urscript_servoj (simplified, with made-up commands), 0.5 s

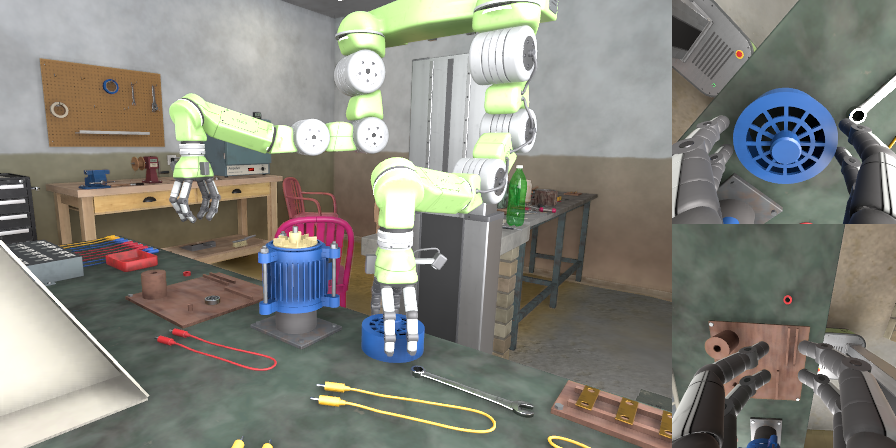R joints 28 -8 84 31 130 137 -84, 482 -402 172, 0 3 -100, -100 -9 -1, 32, tips 19 -24 147, 18 24 147, -18 24 147, -18 -24 147. L joints -2 -20 60 59 42 -121 -91, 465 181 35, 0 0 -100, 71 71 0, 122, tips 18 69 146, 18 -69 146, -18 -69 147, -18 69 147. Torso joints 798. Base. Camera 1076 573 356, -75 -64 -18, -65 76 1
right: servoj([0.4855, -0.1445, 1.4626, 0.5480, 2.2664, 2.3880, -1.4689])
right: rq_move(191)
right: set_thumb([0.019, -0.024, 0.147])
right: set_index([0.018, 0.024, 0.147])
right: set_middle([-0.018, 0.024, 0.147])
right: set_ring([-0.018, -0.024, 0.147])
left: servoj([-0.0418, -0.3566, 1.0386, 1.0328, 0.7273, -2.1188, -1.5886])
left: rq_move(8)
left: set_thumb([0.018, 0.069, 0.146])
left: set_index([0.018, -0.069, 0.146])
left: set_middle([-0.018, -0.069, 0.147])
left: set_ring([-0.018, 0.069, 0.147])
set_torso([0.798])
set_base([0.000, 0.000, 0.0000])

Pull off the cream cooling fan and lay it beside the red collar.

right: servoj([0.2537, -0.2528, 1.6832, 0.5175, 2.1363, 2.6089, -1.4964])
right: rq_move(190)
right: set_thumb([0.019, -0.023, 0.147])
left: set_index([0.018, -0.070, 0.146])
left: set_middle([-0.018, -0.070, 0.146])
set_base([0.000, 0.000, 0.0003])
